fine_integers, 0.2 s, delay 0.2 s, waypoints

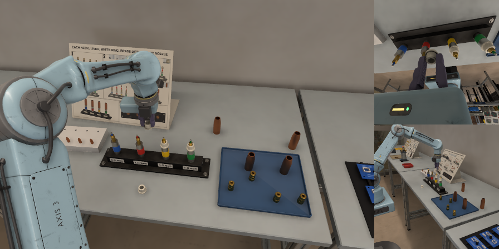R 612 -12 171, 0 0 -100, -3 -100 0, 20. Base. Camera 48 -173 717, 71 6 -70, 6 -100 -3
61152,-1205,17058,-31396,467,-73,1986,0,0,0

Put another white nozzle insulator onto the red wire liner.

58502,1977,16963,-31378,330,60,0,-1,4,-6
